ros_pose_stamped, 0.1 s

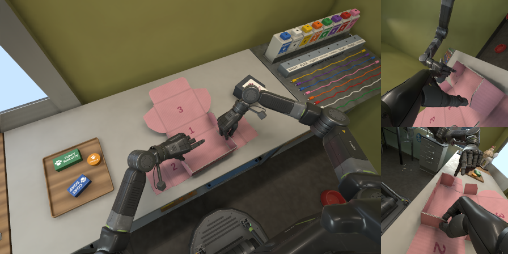R 472 -121 59, -26 2 -96, 3 100 1, 0, tips 14 39 124, 17 50 125, 7 45 63, -10 43 56, -22 42 51. L 487 79 120, 30 -44 -85, 17 90 -41, 57, tips 53 -12 124, 18 -118 118, 5 -49 100, -10 -38 78, -21 -38 65. Base. Camera 204 241 859, 42 -26 -87, -46 -89 4
right_pose: {position: {x: 0.4724, y: -0.1208, z: 0.0587}, orientation: {x: -0.014, y: -0.991, z: -0.009, w: 0.134}}
right_gripper: {position: 0.0000}
right_thumb: {thumb_x: 0.0144, thumb_y: 0.0386, thumb_z: 0.1241}
right_index: {index_x: 0.0170, index_y: 0.0495, index_z: 0.1251}
right_middle: {middle_x: 0.0066, middle_y: 0.0450, middle_z: 0.0631}
right_ring: {ring_x: -0.0104, ring_y: 0.0428, ring_z: 0.0556}
right_little: {little_x: -0.0220, little_y: 0.0417, little_z: 0.0507}
left_pose: {position: {x: 0.4872, y: 0.0794, z: 0.1196}, orientation: {x: 0.049, y: 0.960, z: -0.221, w: 0.167}}
left_gripper: {position: 0.0566}
left_thumb: {thumb_x: 0.0525, thumb_y: -0.0120, thumb_z: 0.1235}
left_index: {index_x: 0.0183, index_y: -0.1184, index_z: 0.1180}
left_middle: {middle_x: 0.0050, middle_y: -0.0486, middle_z: 0.0998}
left_ring: {ring_x: -0.0099, ring_y: -0.0383, ring_z: 0.0780}
left_little: {little_x: -0.0211, little_y: -0.0381, little_z: 0.0649}
base: {forward: 0.0000, left: 0.0000, turn_left: 0.000}

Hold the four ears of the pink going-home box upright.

right_pose: {position: {x: 0.4696, y: -0.1218, z: 0.0523}, orientation: {x: -0.013, y: -0.991, z: -0.006, w: 0.134}}
right_thumb: {thumb_x: 0.0212, thumb_y: 0.0706, thumb_z: 0.1082}
right_index: {index_x: 0.0233, index_y: 0.0200, index_z: 0.1089}
right_middle: {middle_x: 0.0066, middle_y: 0.0448, middle_z: 0.0633}
right_ring: {ring_x: -0.0107, ring_y: 0.0430, ring_z: 0.0552}
right_little: {little_x: -0.0215, little_y: 0.0416, little_z: 0.0507}
left_pose: {position: {x: 0.4873, y: 0.0792, z: 0.1195}, orientation: {x: 0.049, y: 0.960, z: -0.221, w: 0.167}}
left_gripper: {position: 0.0370}
left_thumb: {thumb_x: 0.0661, thumb_y: -0.0953, thumb_z: 0.0790}
left_index: {index_x: 0.0261, index_y: -0.1410, index_z: 0.1002}
left_middle: {middle_x: 0.0039, middle_y: -0.1474, middle_z: 0.1081}
left_ring: {ring_x: -0.0171, ring_y: -0.1289, ring_z: 0.1090}
left_little: {little_x: -0.0384, little_y: -0.0996, little_z: 0.0989}
